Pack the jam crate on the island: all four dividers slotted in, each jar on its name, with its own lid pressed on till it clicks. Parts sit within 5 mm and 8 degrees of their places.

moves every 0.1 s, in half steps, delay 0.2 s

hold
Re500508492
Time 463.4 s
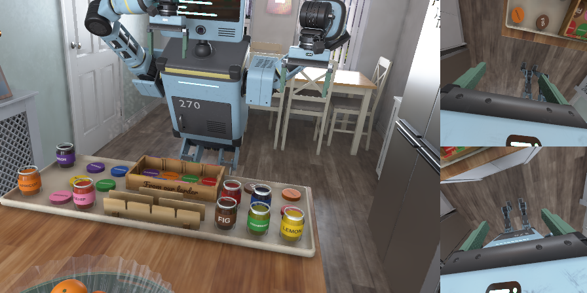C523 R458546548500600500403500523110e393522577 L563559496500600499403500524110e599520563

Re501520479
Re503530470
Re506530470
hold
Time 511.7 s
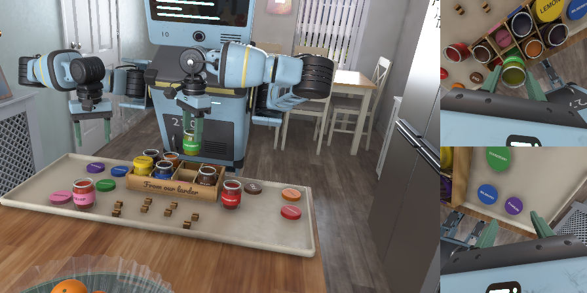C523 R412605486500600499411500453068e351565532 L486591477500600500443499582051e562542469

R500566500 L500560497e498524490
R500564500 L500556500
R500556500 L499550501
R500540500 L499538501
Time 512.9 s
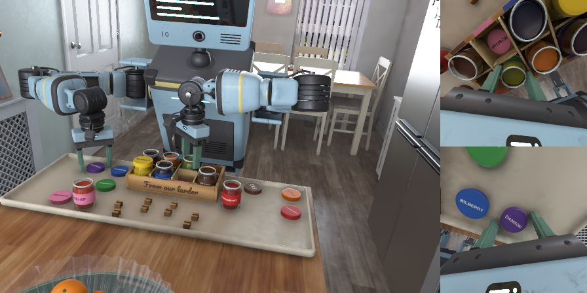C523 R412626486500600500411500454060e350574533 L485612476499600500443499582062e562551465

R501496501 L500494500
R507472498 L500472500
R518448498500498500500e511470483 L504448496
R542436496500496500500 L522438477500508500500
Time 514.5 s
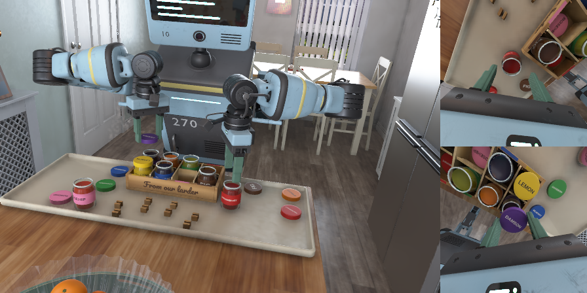C523 R455598482500600500418500443053e381554500 L515604445499600501479499598068e587557471

hold
R500516500501500501500 L501522501
R500534500 L500544500
R500538500 L500548500
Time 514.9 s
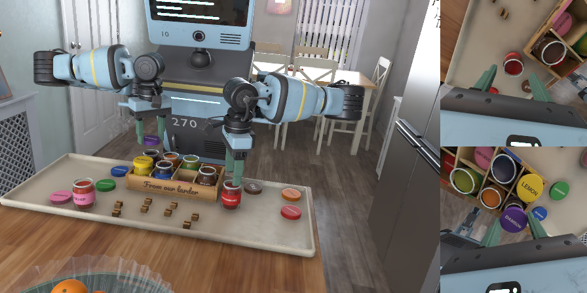C523 R455599482500600500418500443053e381555500 L515604445499600500479500598068e587558471

R500534500 L500538500499500501473
R500528500 L499522501
R500524500
R500524500
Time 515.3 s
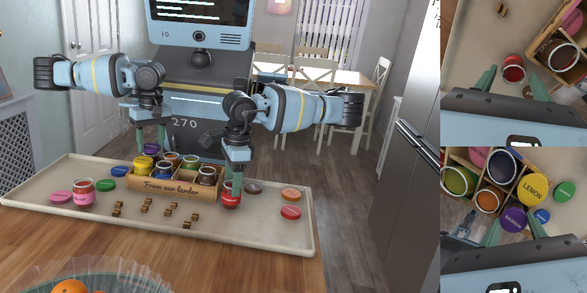C523 R455607482500600500418500443053e380559499 L515614445499600500479500598054e588562471

R499524501e497508500
R499530501e497508500
R500536500
L500500497
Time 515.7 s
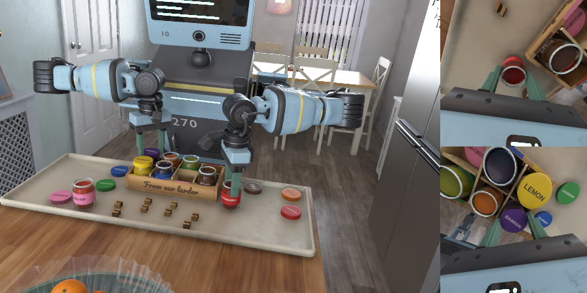C523 R455609482500600499418500443053e380560499 L515614445499600500479500598051e588562471

R499532501 L500496497
R499516501 L500474497
R499500501503500500515 L499448499e497468506
R499498501 L495424506500496500500
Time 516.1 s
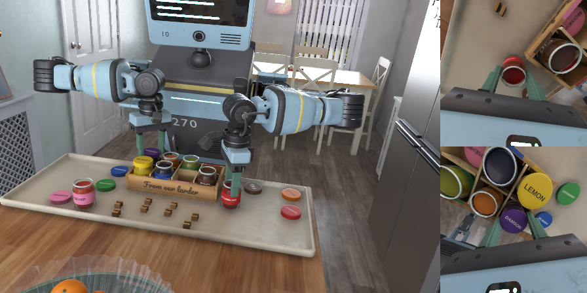C523 R455609482500600499418499443053e380560499 L515613445499600500479500598051e588562471

L492410517499492499500
L484414534500488500500
R501498501 L476426552500482500500
L467450568501474499500
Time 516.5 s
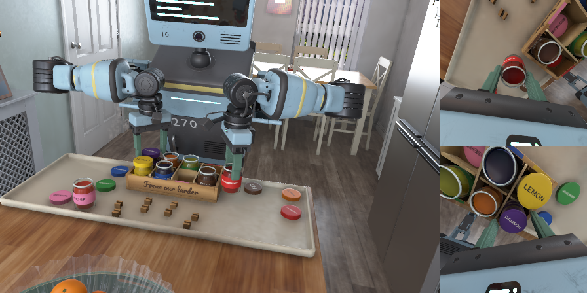C523 R455609482500600500418500443068e380560499 L514597447499600499475500597051e586553472

R500494500 L463470578501470499500e479462505
R497470500 L462486582500468500500e476464505
R490446499 L464498579500468500500e477470504
R459444500 L472514562501476501500e482484499
